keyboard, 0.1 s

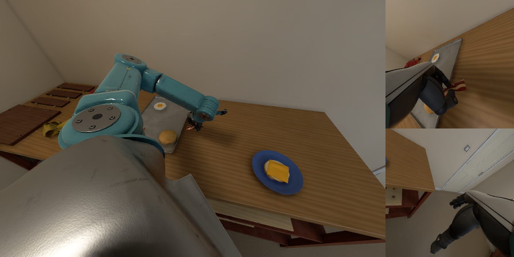R 506 278 -229, 0 100 0, 86 0 52, 96, tips 15 -12 123, 21 106 124, 4 106 125. L 8 468 459, 0 100 0, 55 0 -84, 0, tips 18 -36 107, 19 -51 108, 7 -45 63. Base. Head 59 46. Camera 539, 0 72 70, 100 0 0

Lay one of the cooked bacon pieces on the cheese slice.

L> d20 s12 e3
